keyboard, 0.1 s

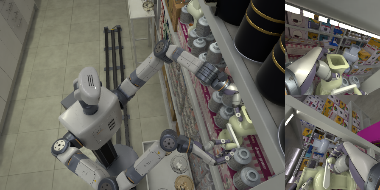R 284 777 280, 94 -7 34, 35 28 -90, 17, tips 15 28 124, 21 61 126, 3 59 126, -12 54 122, -28 56 109. L 367 724 382, 26 55 -79, -97 15 -21, 54, tips 15 -10 125, 24 -80 125, 6 -79 125, -10 -43 56, -22 -42 51. Base. Camera 1085, -4 83 56, 100 5 0

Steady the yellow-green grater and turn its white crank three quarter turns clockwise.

R> f3 i2 x15 L> x15
